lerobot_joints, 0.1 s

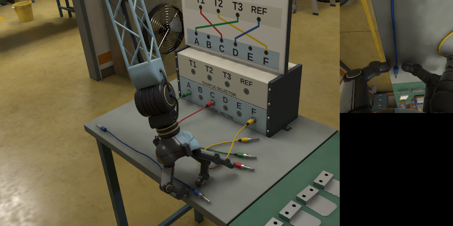R joints 1 87 -26 95 -39 -10 35, 613 -323 7, 10 -33 -94, 99 6 9, 24, tips 0 -25 158, 30 125 157, 0 23 160, -30 124 157. Torso joints 934. Camera 190 -979 735, 43 74 -52, 83 -55 -10
{"j1.pos": 1.2, "j2.pos": 86.8, "j3.pos": -25.7, "j4.pos": 94.5, "j5.pos": -39.2, "j6.pos": -10.0, "j7.pos": 35.3, "grip.pos": 16, "thumb_x.pos": 0.0, "thumb_y.pos": -24.9, "thumb_z.pos": 157.7, "index_x.pos": 30.3, "index_y.pos": 124.7, "index_z.pos": 156.7, "middle_x.pos": 0.0, "middle_y.pos": 22.6, "middle_z.pos": 160.3, "ring_x.pos": -30.3, "ring_y.pos": 124.4, "ring_z.pos": 157.0, "t1.pos": 934.0}

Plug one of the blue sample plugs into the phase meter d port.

{"j1.pos": 1.7, "j2.pos": 87.0, "j3.pos": -25.6, "j4.pos": 94.1, "j5.pos": -39.4, "j6.pos": -9.9, "j7.pos": 35.2, "grip.pos": 13, "thumb_x.pos": 0.0, "thumb_y.pos": -21.4, "thumb_z.pos": 157.7, "index_x.pos": 30.3, "index_y.pos": 124.6, "index_z.pos": 156.8, "middle_x.pos": 0.0, "middle_y.pos": 19.1, "middle_z.pos": 160.3, "ring_x.pos": -30.3, "ring_y.pos": 123.8, "ring_z.pos": 156.9, "t1.pos": 933.8}
